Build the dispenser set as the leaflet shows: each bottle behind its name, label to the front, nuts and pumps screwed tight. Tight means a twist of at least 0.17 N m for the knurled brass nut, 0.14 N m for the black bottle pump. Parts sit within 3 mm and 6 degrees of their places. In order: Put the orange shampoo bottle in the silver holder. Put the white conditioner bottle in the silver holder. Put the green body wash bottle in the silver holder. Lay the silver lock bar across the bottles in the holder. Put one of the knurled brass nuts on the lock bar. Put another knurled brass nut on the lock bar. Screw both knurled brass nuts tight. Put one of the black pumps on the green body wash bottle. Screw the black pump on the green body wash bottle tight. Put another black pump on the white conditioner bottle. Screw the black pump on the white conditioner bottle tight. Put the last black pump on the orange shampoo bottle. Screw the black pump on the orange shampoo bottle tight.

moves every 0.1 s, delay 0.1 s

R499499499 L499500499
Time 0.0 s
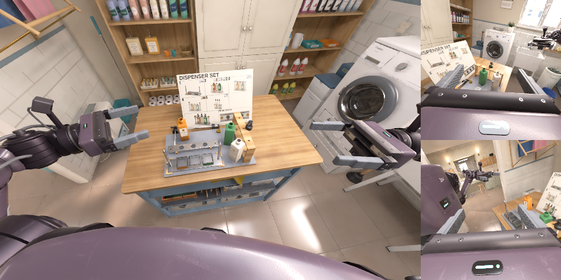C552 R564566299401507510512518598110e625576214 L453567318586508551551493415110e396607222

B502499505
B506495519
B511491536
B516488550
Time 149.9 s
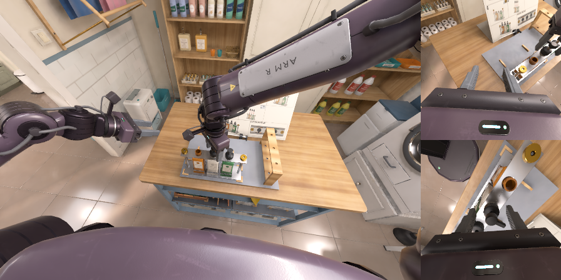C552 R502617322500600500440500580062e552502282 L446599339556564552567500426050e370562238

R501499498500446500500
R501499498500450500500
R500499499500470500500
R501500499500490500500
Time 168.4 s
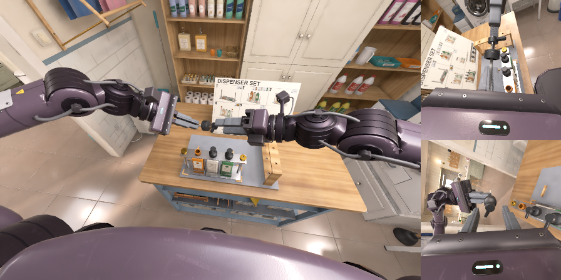C552 R505574318413535536546584528047e626538248 L488582326582555512482546413005e373543265

hold
hold
R501500499
R502500500 L501500499
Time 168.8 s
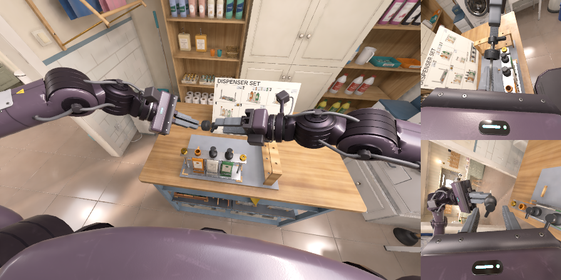C552 R505574319413535536546584528047e626538248 L488582326582555512482546413005e373543265

R502500499
R501500499
hold
hold
R498500499499501501500
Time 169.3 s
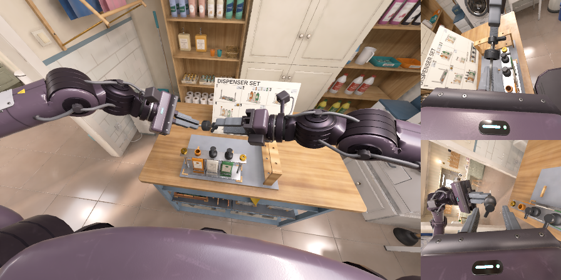C552 R506575319413535536546584528047e626538248 L488582326582555512482546413005e373543266

R495501500497502501500
R490503502495502501500e493492515
R485505505495502501500
R482507506
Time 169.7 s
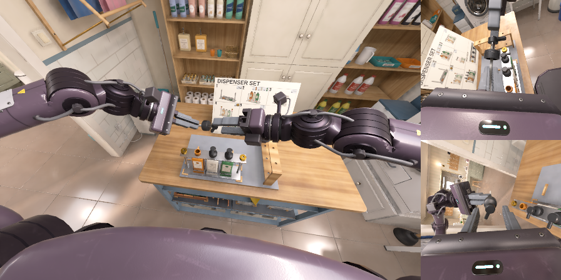C552 R503575320414535536545586523047e624537252 L488582326582555512482546413005e373543266

R481507506499501500500
R486505505
R492502502
hold
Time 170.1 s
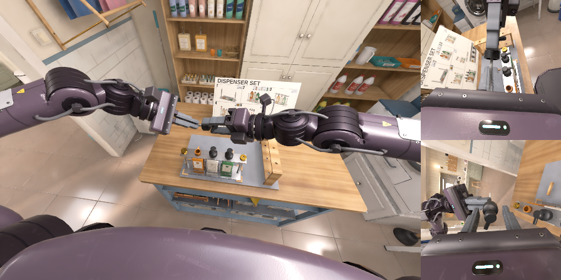C552 R495578323414536536545587520047e620535261 L488582326582555512482546413005e374543265

hold
R501500498500500501460
R501500499500500500460
R501500499500500500460
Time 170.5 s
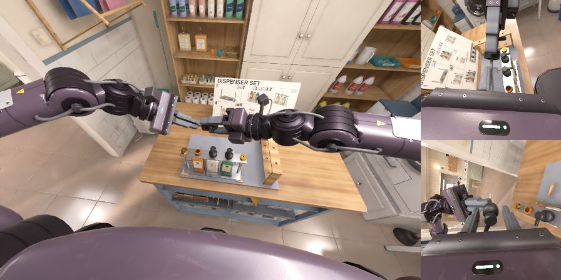C552 R495579323414535536544587520047e619535262 L488581326582555512482546413005e373543266

hold
R500500498500500500460
R501500499500500500468
hold
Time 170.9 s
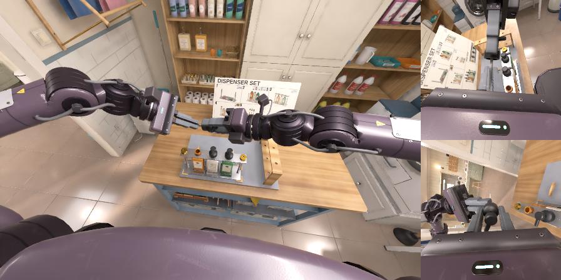C552 R495579323414535536544587520031e619535262 L488582326582555512482546413005e373543266

hold
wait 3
L500499498501501499525
hold
L500499498500500500500
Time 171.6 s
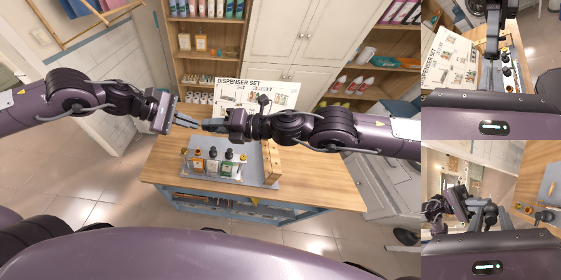C552 R495579323414535536544587520031e619535262 L489582326583555512482546413005e373543266

R500499498
hold
hold
L498498498
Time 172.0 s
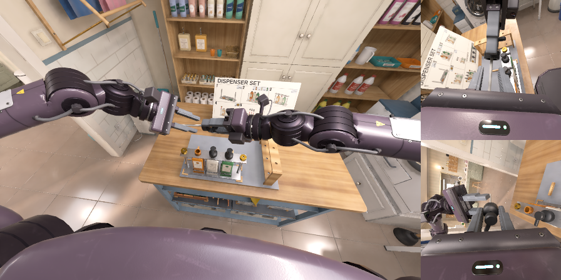C552 R495579323414535536544587520031e619535262 L488581326583555512482546413030e373543265

L494495498
L487493498499498500500
L478494499497495501500
R499499499500500498500 L471499502493490502520
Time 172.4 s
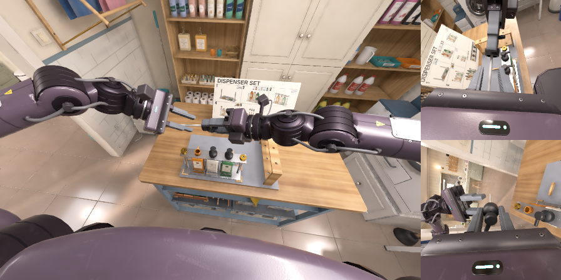C552 R495579323414535536544587520031e619535262 L484580326582555513484545412030e372545262

R499499499500499494500 L466509507489483502500
R497499500499498488500 L465517511486477502500
R495499500498497482500e479467514 L464521513485473501500
R494499501497497477500e470458517 L464522513486472499500
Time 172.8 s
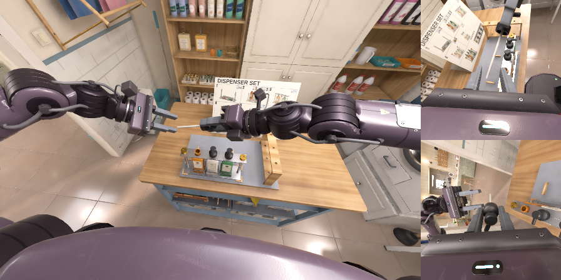C552 R493579323418547534555581521031e617531264 L469585330575561526510528404044e370552254

R493499500497496475500e463457518 L464522512487472498500e499519480
R494499500496495475500e457458516 L465522512489472497500
R494499500495494475500 L467520512491473495500
R495498500495493475500 L473517509492478495500
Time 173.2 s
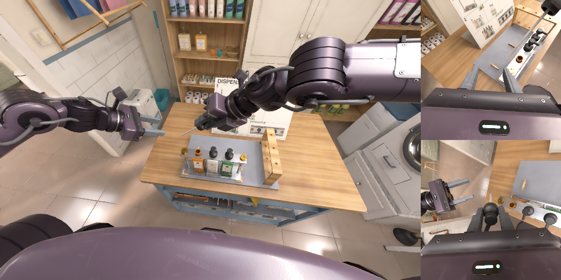C552 R491579324440576525580556522031e602512271 L453595336563564544551509414050e370561244

R495498499495493475500 L482510506495485497500
R495498499494493475500 L491505503498491498500
R495498500493492476500 L497501501
R495499499493492478500
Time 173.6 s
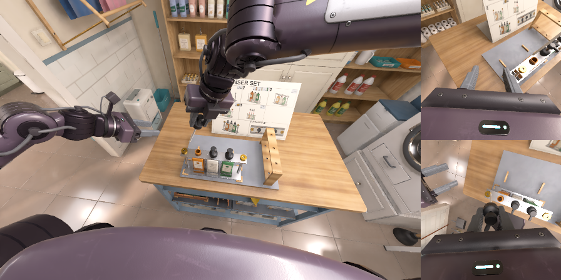C552 R488579324472595512593524528031e577498275 L446599339557564552568500426050e370565238

R496501499493493480500
R497505499494495485500 L502499498
R499511499497497491500
R501513499499498496500
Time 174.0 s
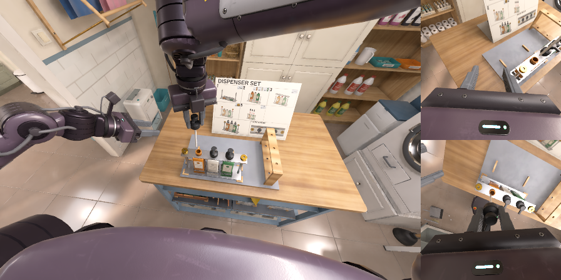C552 R486580325498600501593502536031e551494274 L446599339557564552568500426050e371565238

R502510499
R502505499
R501501498
hold
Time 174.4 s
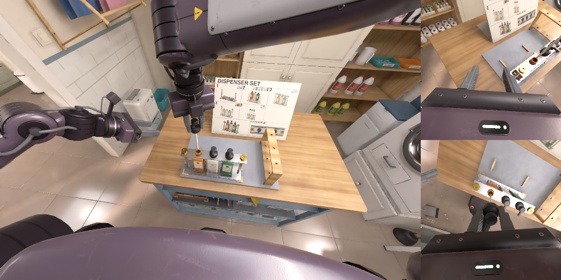C552 R486584325500600500593500537031e547495276 L446599339557564552567500426050e370564238

hold
hold
hold
hold
R503499498 L503498498
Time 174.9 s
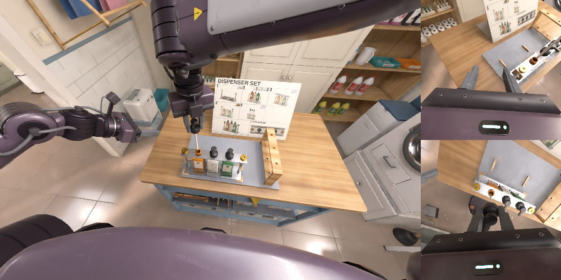C552 R486584325500600500593500537031e547495276 L446599339557564552567500426050e371564238

hold
hold
hold
R501502499
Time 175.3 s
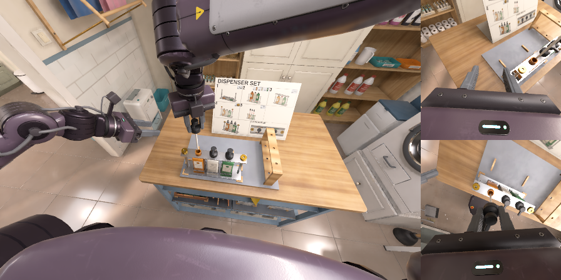C552 R486584324500600500593500537031e548495276 L446599339557564552567500426050e370564238

R502506499
R502513498
R502521498e496508508
R501530499e495512511
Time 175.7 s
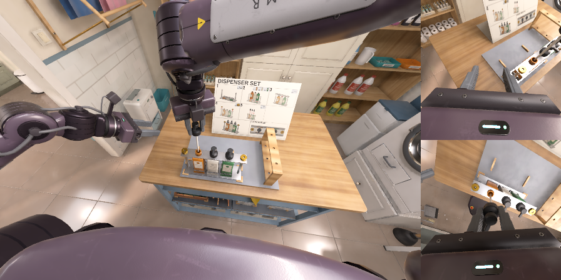C552 R487589324500600500593500537031e548497277 L446599339557564552567500426050e370564238

R501536499e495516515
R501539499
R501537498
R501530498
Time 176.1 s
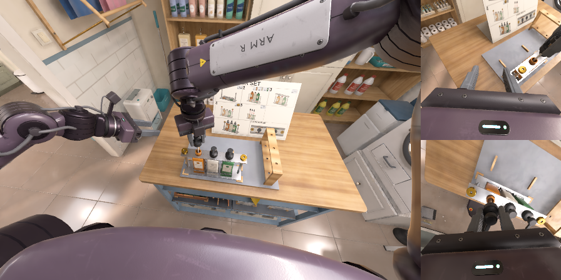C552 R487605324500600500593500537031e547503283 L446599339557564552567500426050e370564238

R501522499
R501512499
R501505498
hold
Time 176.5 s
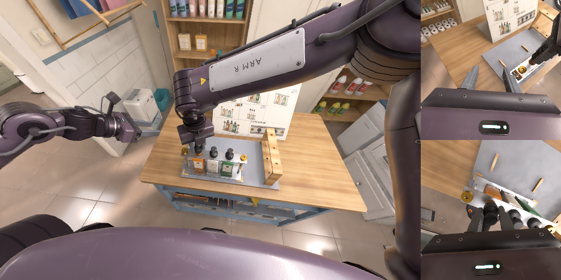C552 R486614324500600500593500537031e546508287 L446599339557564552567500426050e370564238

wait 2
R501500499
R501501499499500499500
R501502499
R501503498
